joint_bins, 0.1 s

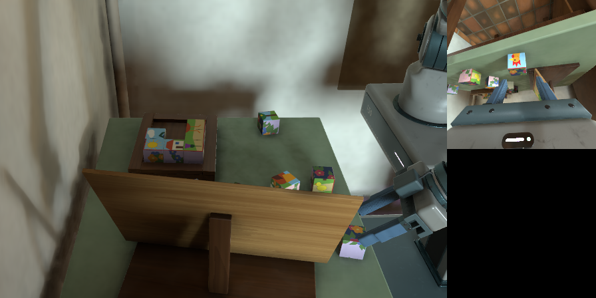R joints -62 33 14 122 -73 56 -31, 329 364 73, 69 -18 -70, 25 97 0, 62. Torso joints 400. Camera 614 897 612, -7 -81 -58, -100 7 3

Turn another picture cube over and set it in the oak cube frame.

127 131 127 129 124 126 133 143 128
